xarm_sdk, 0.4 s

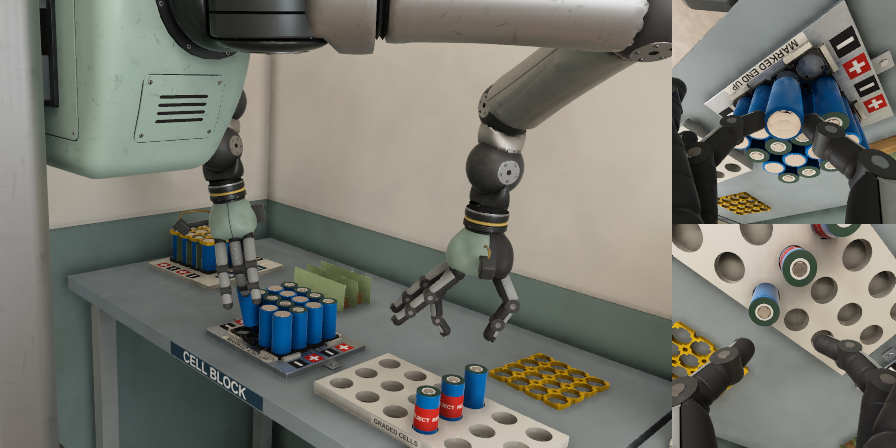R 460 -250 132, -3 5 -100, -64 76 5, 46, tips 0 -33 145, 23 103 129, 0 31 146, -23 103 129. L 376 131 114, 12 -17 -98, 71 70 -4, 25, tips 0 22 145, 23 -80 145, 0 -21 146, -23 -80 145. Base. Camera -371 -715 511, 73 64 -25, 67 -74 5
right.set_servo_cartesian([460.5, -250.4, 132.1, 176.9, 0.6, -139.9])
right.set_gripper_position(312)
right.move_thumb(0.0, -32.9, 145.0)
right.move_index(23.0, 102.6, 129.2)
right.move_middle(0.0, 31.1, 146.5)
right.move_ring(-23.0, 102.6, 129.0)
left.set_servo_cartesian([375.5, 130.6, 114.2, -177.9, 11.9, 135.0])
left.set_gripper_position(170)
left.move_thumb(0.0, 22.2, 144.6)
left.move_index(23.0, -79.6, 144.7)
left.move_middle(0.0, -20.7, 146.4)
left.move_ring(-23.0, -79.8, 144.6)
base.move(0.0, 0.0, 0.0)

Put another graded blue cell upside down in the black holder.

right.set_servo_cartesian([462.4, -270.4, 92.7, 177.4, 0.0, -140.0])
right.set_gripper_position(316)
right.move_thumb(0.0, -32.9, 144.5)
right.move_index(23.0, 102.1, 129.8)
right.move_middle(0.0, 30.6, 146.5)
right.move_ring(-23.0, 102.8, 129.2)
left.set_servo_cartesian([376.9, 129.1, 99.0, -177.8, 12.1, 135.0])
left.set_gripper_position(71)
left.move_thumb(0.0, -2.6, 134.0)
left.move_index(23.0, -79.3, 144.9)
left.move_middle(0.0, 17.8, 125.6)
left.move_ring(-23.0, -79.4, 144.8)
base.move(0.1, 0.1, 0.0)
